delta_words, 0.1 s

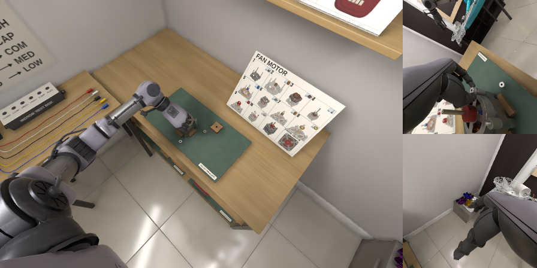R 430 587 -134, 12 94 32, 94 0 -35, 96, tips 15 -12 123, 26 105 124, 5 106 125, -16 106 122, -40 102 103. L -75 729 405, 35 92 15, -65 13 75, 3, tips 14 -34 124, 22 -59 125, 5 -45 62, -12 -43 56, -28 -40 51. Base. Head 43 63. Camera 833, 0 89 45, 100 0 0

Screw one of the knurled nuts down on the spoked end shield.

R right 0 L near 1 tipaway 0 open 1t500500500i500499500m500501501r500500500l500500500
